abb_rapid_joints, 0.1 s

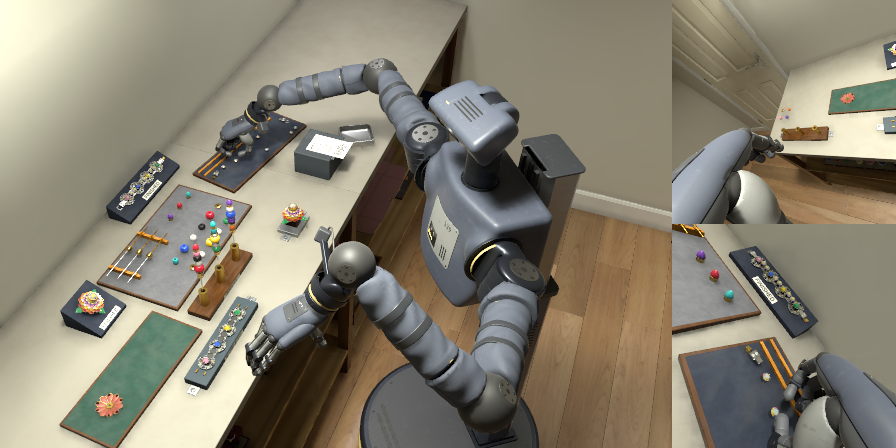R joints 76 92 -93 77 97 -35 -4, 471 -668 28, 3 -1 -100, 97 -24 3, 7, tips 18 31 106, 18 62 107, 7 44 74, -10 40 66, -21 39 59. L joints 110 57 -68 98 82 -99 38, 531 301 374, 0 0 -100, -100 0 0, 96, tips 15 12 123, 21 -106 124, 4 -106 125, -13 -107 122, -28 -104 102. Torso joints 657. Base. Camera 676 1073 1420, -20 -69 -69, -96 27 1
T_ROB_R: MoveAbsJ [76.4,92.0,-93.1,76.9,96.7,-34.9,-3.6], vmax, fine, tool0;
T_ROB_R: g_MoveTo 6.7;
T_ROB_R: Set_thumb [17.7,31.3,106.3];
T_ROB_R: Set_index [18.4,62.2,107.2];
T_ROB_R: Set_middle [6.6,43.7,73.9];
T_ROB_R: Set_ring [-10.1,40.4,66.0];
T_ROB_R: Set_little [-21.4,38.9,59.2];
T_ROB_L: MoveAbsJ [109.9,56.7,-67.7,97.5,81.8,-99.0,38.5], vmax, fine, tool0;
T_ROB_L: g_MoveTo 96.0;
T_ROB_L: Set_thumb [15.1,12.0,123.1];
T_ROB_L: Set_index [21.1,-105.7,124.2];
T_ROB_L: Set_middle [4.0,-106.2,125.3];
T_ROB_L: Set_ring [-12.5,-106.9,121.5];
T_ROB_L: Set_little [-28.1,-104.4,102.2];
Set_torso [656.6];
Set_base [0.0,0.0,0.0];

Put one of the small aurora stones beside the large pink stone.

T_ROB_R: MoveAbsJ [75.1,91.4,-94.0,76.2,97.7,-32.7,-4.1], vmax, fine, tool0;
T_ROB_R: g_MoveTo 7.3;
T_ROB_R: Set_thumb [17.7,31.2,106.2];
T_ROB_R: Set_middle [6.5,43.4,73.4];
T_ROB_R: Set_ring [-9.7,40.1,65.4];
T_ROB_R: Set_little [-21.1,38.9,59.2];
Set_base [-0.3,0.0,0.0];
